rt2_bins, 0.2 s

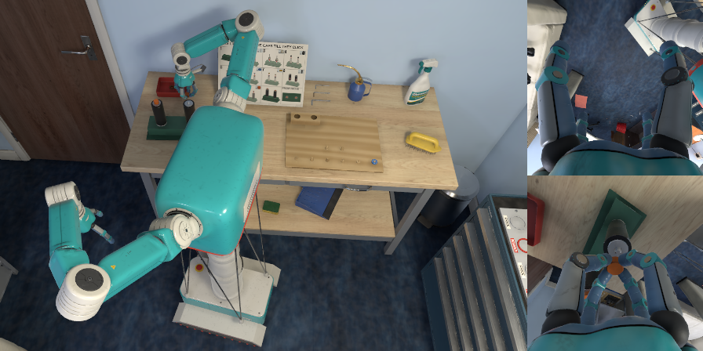R 292 -467 233, 0 -1 -100, 0 100 -1, 16, tips 0 -15 122, 15 0 121, 0 14 122, -15 0 121. L 291 308 392, 0 1 -100, 1 -100 -1, 126, tips 0 73 123, 73 0 123, 0 -73 123, -73 0 123. Base. Camera -327 734 1552, 12 -55 -83, -97 -26 3

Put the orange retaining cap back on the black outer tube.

0 127 130 128 128 128 128 253 128 128 128 128 127 128 128 129 128 128 127 128 128 128 128 128 128 128 0 128 128 128 128 128 128 128 128 128 128 128 128 128 128 128
